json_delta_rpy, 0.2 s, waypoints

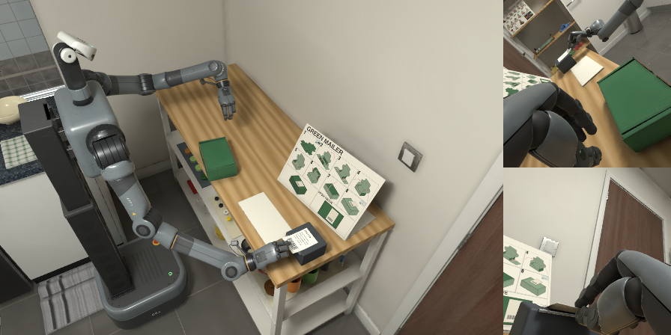R 525 -634 947, 92 -1 -39, 35 -40 85, 0, tips 17 39 123, 24 51 125, 6 44 65, -13 41 58. L 632 84 1029, -2 -10 -99, 12 99 -10, 15, tips 17 -31 123, 25 -63 125, 6 -63 124, -13 -40 67. Base. Camera 47 -1223 2113, 34 62 -71, 87 -49 0

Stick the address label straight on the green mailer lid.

{"right": {"position": {"x": -7.7, "y": 3.7, "z": 26.4}, "thumb": {"thumb_x": 1.0, "thumb_y": 3.9, "thumb_z": -1.5}, "index": {"index_x": -1.0, "index_y": -4.9, "index_z": -2.1}, "middle": {"middle_x": 0.0, "middle_y": 0.0, "middle_z": 0.9}, "ring": {"ring_x": 0.1, "ring_y": 0.9, "ring_z": 0.2}}, "left": {"position": {"x": -0.8, "y": 0.3, "z": 0.5}, "thumb": {"thumb_x": 0.1, "thumb_y": -0.2, "thumb_z": 0.2}, "index": {"index_x": 0.1, "index_y": -0.2, "index_z": 0.1}, "middle": {"middle_x": 0.0, "middle_y": -0.2, "middle_z": 0.1}, "ring": {"ring_x": 0.0, "ring_y": -0.5, "ring_z": -0.2}}, "base": {"forward": 0.1, "left": 0.0, "turn_left": 0.0}}
